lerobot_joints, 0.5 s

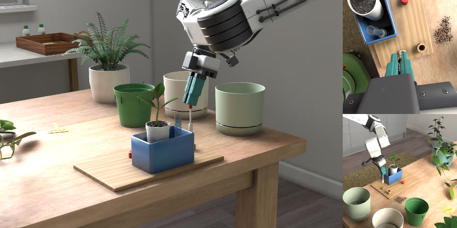R joints -64 64 94 104 -47 -101 -115, 754 106 152, 8 33 -94, 97 -24 0, 8. Torso joints 499. Camera -249 1175 532, 68 -68 -27, -71 -71 -1
{"j1.pos": -63.6, "j2.pos": 64.5, "j3.pos": 94.2, "j4.pos": 103.9, "j5.pos": -46.8, "j6.pos": -100.9, "j7.pos": -115.0, "grip.pos": 8, "t1.pos": 499.3}

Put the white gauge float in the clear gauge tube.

{"j1.pos": -67.1, "j2.pos": 82.6, "j3.pos": 95.9, "j4.pos": 105.9, "j5.pos": -66.4, "j6.pos": -99.1, "j7.pos": -128.1, "grip.pos": 0, "t1.pos": 499.1}
